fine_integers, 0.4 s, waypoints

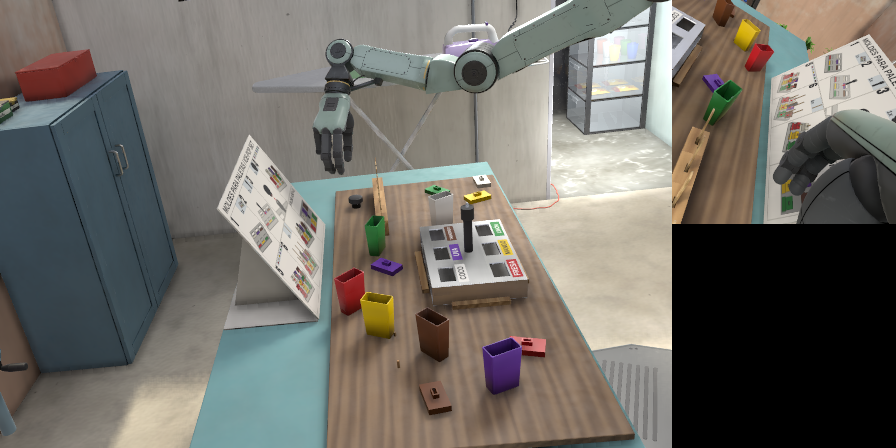R 760 130 160, 0 -1 -100, -3 100 -1, 58, tips 19 18 149, 31 94 150, 8 95 150, -14 48 80. Base. Camera 102 1487 724, 41 -80 -44, -91 -40 -12
76011,13023,15988,-490,31409,-100,5799,1915,1761,14876,3069,9424,15011,808,9516,15001,-1360,4849,7983,0,0,0

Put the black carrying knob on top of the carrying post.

75982,8175,7249,2757,31316,-54,5846,1917,1852,14876,3069,9333,15012,808,9410,14998,-1393,4825,7941,-1,0,3
